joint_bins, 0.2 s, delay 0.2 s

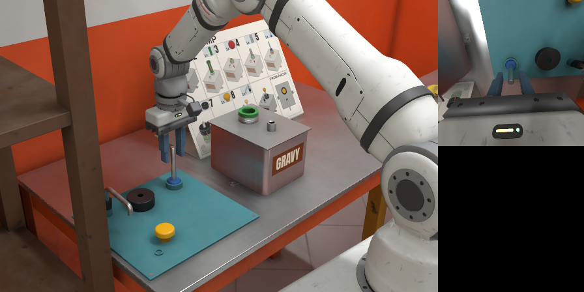R joints 4 58 74 0 47 -9, 720 -43 853, 1 0 -100, -9 100 0, 34. Torso joints 548. Base. Camera -231 582 1480, 69 -55 -47, -62 -78 1

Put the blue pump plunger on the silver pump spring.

128 128 128 128 128 128 18 128 128 128 128
